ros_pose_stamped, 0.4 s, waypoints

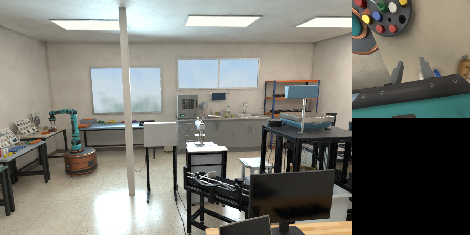R 499 -334 122, 0 1 -100, 98 -19 0, 42. Base. Camera -508 4426 897, -33 -93 -16, -94 33 -1
pose: {position: {x: 0.4994, y: -0.3343, z: 0.1221}, orientation: {x: -0.773, y: -0.635, z: -0.002, w: 0.002}}
gripper: {position: 0.0419}
base: {forward: 0.0000, left: 0.0000, turn_left: 0.000}

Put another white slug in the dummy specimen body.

pose: {position: {x: 0.4943, y: -0.4603, z: 0.0938}, orientation: {x: -0.788, y: -0.616, z: 0.003, w: 0.001}}
